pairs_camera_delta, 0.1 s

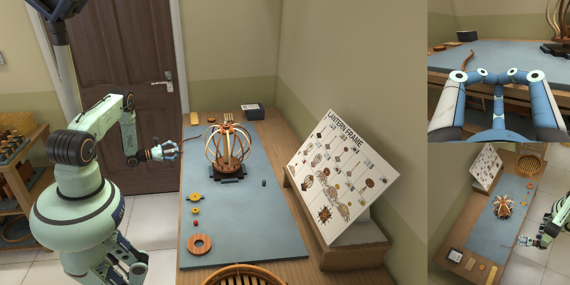R -191 37 1546, 95 -19 23, 28 85 -46, 4, tips 0 -10 131, 7 1 130, -12 7 133. Base. Camera 851, -5 -85 -52

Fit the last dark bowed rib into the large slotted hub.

position x=+0 y=+0 z=+0 grip=-4 thumb thumb_x=+0 thumb_y=+4 thumb_z=-2 index index_x=-7 index_y=-1 index_z=-5 middle middle_x=+10 middle_y=-6 middle_z=-7 | base forward=+0 left=+0 turn_left=+0.0
